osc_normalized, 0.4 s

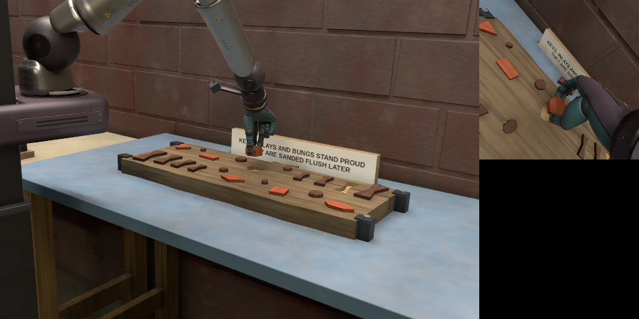R 559 -124 100, -1 0 -100, 89 46 -1, 37, tips 15 21 124, 23 73 125, 7 73 125, -10 41 58, -21 40 53. Base. Camera -428 -1088 444, 67 69 -27, 72 -69 3

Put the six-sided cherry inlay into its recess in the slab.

[-0.008, -0.037, 0.001, -0.002, -0.014, -0.121, 0.54, 0.000, 0.000, 0.000, 0.000, 0.000, 0.000, 0.000, 0.000, 0.000, 0.001, 0.005, -0.006, -0.002, 0.006, -0.006, 0.000, 0.000, 0.000]
